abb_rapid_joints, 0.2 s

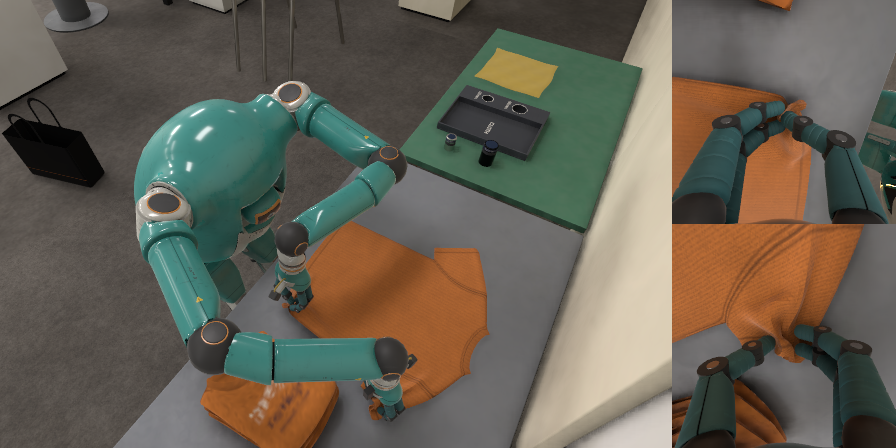R joints 108 57 -82 71 96 -81 57, 627 -226 16, 0 1 -100, 94 -34 0, 20, tips 0 -18 143, 12 19 144, -12 20 144. L joints 116 19 -76 102 -93 83 -71, 336 -145 40, -1 -10 -99, -100 -1 1, 0, tips 0 5 142, 12 -7 145, -12 -5 144. Torso joints 384. Base. Camera 710 -526 1000, -34 53 -78, 84 54 0
T_ROB_R: MoveAbsJ [107.6,56.5,-82.0,70.6,95.8,-80.9,57.1], vmax, fine, tool0;
T_ROB_R: g_MoveTo 20.3;
T_ROB_R: Set_thumb [0.0,-18.0,142.6];
T_ROB_R: Set_index [11.5,19.2,144.4];
T_ROB_R: Set_middle [-11.5,19.5,144.4];
T_ROB_L: MoveAbsJ [116.2,18.8,-76.2,102.4,-92.5,82.8,-70.9], vmax, fine, tool0;
T_ROB_L: g_MoveTo 0.0;
T_ROB_L: Set_thumb [0.0,5.0,141.9];
T_ROB_L: Set_index [11.5,-7.4,144.8];
T_ROB_L: Set_middle [-11.5,-5.2,144.0];
Set_torso [383.7];
Set_base [0.0,0.0,0.0];

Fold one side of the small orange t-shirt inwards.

T_ROB_R: MoveAbsJ [107.4,56.1,-82.1,69.9,95.8,-80.9,56.8], vmax, fine, tool0;
T_ROB_R: g_MoveTo 26.5;
T_ROB_R: Set_thumb [0.0,-23.1,144.6];
T_ROB_R: Set_index [11.5,21.5,145.9];
T_ROB_R: Set_middle [-11.5,22.8,145.8];
T_ROB_L: MoveAbsJ [116.2,18.8,-76.2,102.3,-92.5,82.8,-71.0], vmax, fine, tool0;
T_ROB_L: Set_thumb [0.0,-12.4,131.8];
T_ROB_L: Set_index [11.5,9.6,136.5];
T_ROB_L: Set_middle [-11.5,8.7,137.0];
